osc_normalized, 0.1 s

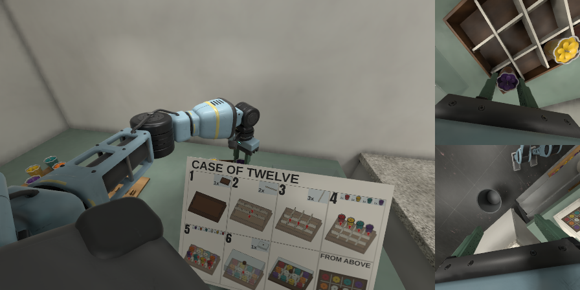R 330 -303 189, 0 1 -100, 0 100 1, 110. L 631 358 56, 0 0 -100, 7 100 0, 42. Base. Head 42 35. Camera 157 59 525, 61 55 -57, 67 -74 0

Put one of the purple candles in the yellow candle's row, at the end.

[0.000, 0.000, 0.000, 0.000, 0.000, 0.000, -1.00, 0.000, 0.000, 0.000, 0.000, 0.000, 0.000, 0.00, 0.000, 0.000, 0.000, 0.000, 0.000]
